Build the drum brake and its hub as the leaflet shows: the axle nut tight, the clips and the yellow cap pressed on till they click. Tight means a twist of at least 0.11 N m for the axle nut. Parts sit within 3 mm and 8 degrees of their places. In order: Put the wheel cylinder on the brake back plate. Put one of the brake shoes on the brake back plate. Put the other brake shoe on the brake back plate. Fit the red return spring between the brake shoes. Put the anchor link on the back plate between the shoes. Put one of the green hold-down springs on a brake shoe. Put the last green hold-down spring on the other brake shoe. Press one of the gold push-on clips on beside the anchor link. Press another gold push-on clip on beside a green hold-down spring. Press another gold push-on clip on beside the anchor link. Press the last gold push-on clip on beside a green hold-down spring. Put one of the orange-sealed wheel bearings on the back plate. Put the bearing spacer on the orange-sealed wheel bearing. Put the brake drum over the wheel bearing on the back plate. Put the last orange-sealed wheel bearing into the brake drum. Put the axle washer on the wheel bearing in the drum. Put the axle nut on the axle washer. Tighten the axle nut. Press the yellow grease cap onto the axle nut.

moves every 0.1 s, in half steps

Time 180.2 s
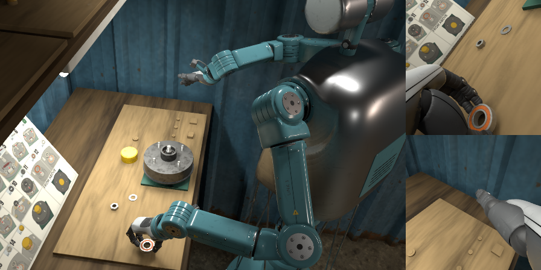C539 R497691531450583477488519597027t555604574i526639603m504654602e587649555 L479734409500600500590500456035t515479624i524429625m506429625e568678375

L507444562500520500500
L508448590500528500500
L510456606500532500500
Ri500499500 L511460612500534500500
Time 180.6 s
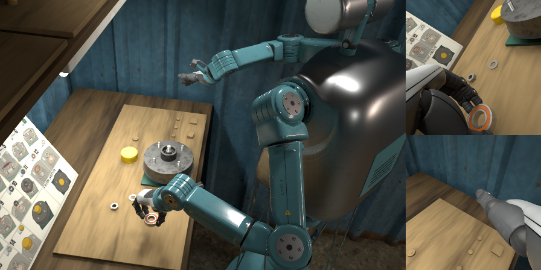C539 R497691531450583477488519597028t555604574i526641601m504654602e587649555 L481723426500600500580500440035t515479624i524429625m506429625e561678373

Ri501503496 L511460614502536500500
L511458614502536500500e415516518
L511458614500536500500e406516527
L511458614500536500500
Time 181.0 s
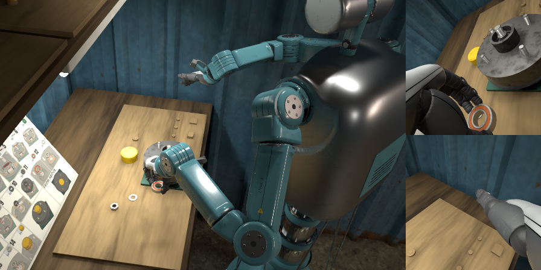C539 R497691531450583477488519597028t555604574i527641601m504654602e587649555 L484714450500600500562500421035t515479624i524429625m506429625e543681377

Ri500499500 L511460612502536500500
Ri500503496 L511460612502534500500
L513460611502534498500t502489498m500505499
L512464603502532498500
